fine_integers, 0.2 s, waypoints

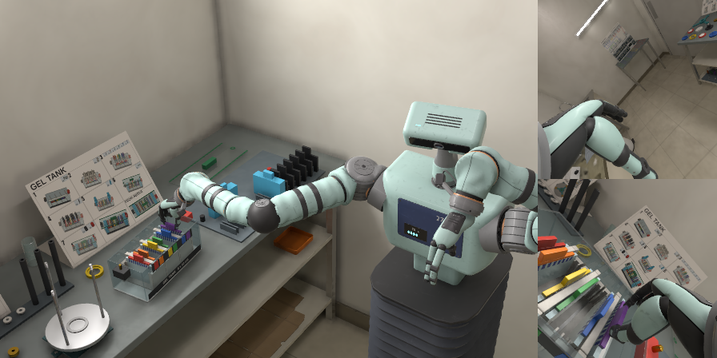R 343 -753 982, 1 -7 -100, 16 -98 7, 20, tips 13 17 105, 13 61 105, 6 37 53. L 454 187 1352, 0 0 -100, -100 0 0, 81, tips 13 10 103, 18 -89 104, 3 -90 105. Base. Camera 1420 576 2203, -64 -55 -54, -62 78 -4
34266,-75307,98242,30604,2515,114,1954,1281,1689,10471,1253,6065,10523,568,3742,5307,45426,18746,135170,-22205,22192,-6,8060,1269,1032,10331,1783,-8904,10426,346,-8954,10525,0,0,0

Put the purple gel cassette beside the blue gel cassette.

34249,-75259,97338,30598,2516,122,499,1281,1989,10471,1253,5765,10524,569,3698,5332,45410,18773,135172,-22211,22196,1,8060,1269,1033,10331,1783,-8904,10426,346,-8954,10525,5,2,-1
